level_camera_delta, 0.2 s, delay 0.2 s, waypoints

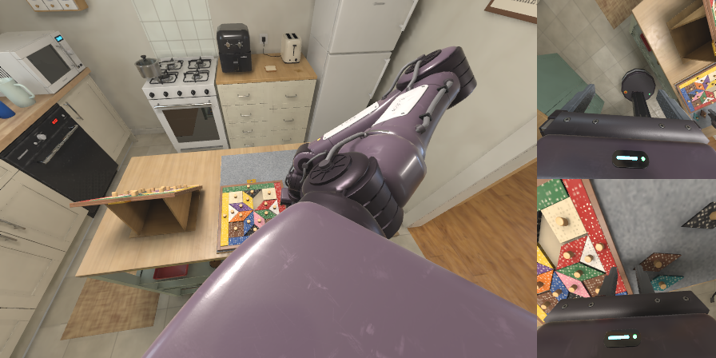R 101 640 342, 1 100 8, 99 0 -12, 32. L -504 266 -15, 0 100 0, 55 0 84, 110. Base. Head -57 52. Camera 718, 0 79 61, 100 0 0

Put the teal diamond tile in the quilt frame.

R561515444492527502500 L499501501500500500500 B500500500
